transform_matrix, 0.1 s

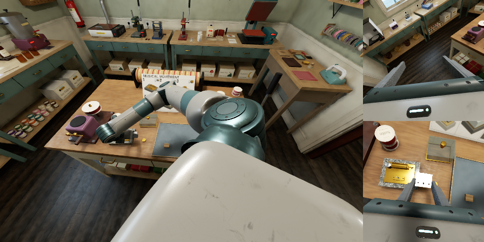R 587 -259 91, 24 -43 -87, -87 -50 1, 53. L 412 507 556, 81 4 -59, -7 -99 -16, 128. Base. Head -59 51. Camera 93 -64 770, 32 -54 -78, -86 -51 0
right matrix: 0.440 -0.867 0.236 0.587 -0.753 -0.499 -0.429 -0.259 0.490 0.011 -0.872 0.091; gripper: 0.053
left matrix: 0.582 -0.067 0.810 0.412 -0.166 -0.985 0.037 0.507 0.796 -0.156 -0.585 0.556; gripper: 0.128
base: 0.000 0.000 0.000
head: -1.033 0.892

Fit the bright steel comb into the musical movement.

right matrix: 0.450 -0.855 0.257 0.642 -0.746 -0.518 -0.417 -0.237 0.490 -0.005 -0.872 0.096; gripper: 0.042
left matrix: 0.582 -0.067 0.811 0.412 -0.166 -0.985 0.037 0.507 0.796 -0.156 -0.584 0.556
head: -1.031 0.893
